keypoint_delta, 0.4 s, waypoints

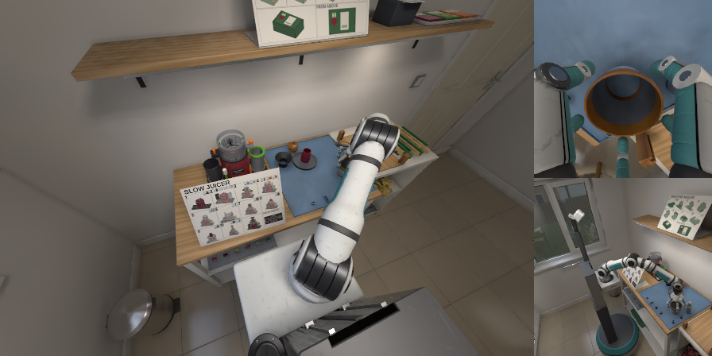R 469 756 697, 0 100 0, 94 0 34, 117, tips 0 -67 147, 63 -21 147, 39 54 147, -39 54 147, -64 -21 147. Base. Head -20 52. Camera 857, 0 79 61, 100 0 0

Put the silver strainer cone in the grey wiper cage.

R500500500520500508480500493t500511500i490503500m494491500r505493500l511503500 B500500500
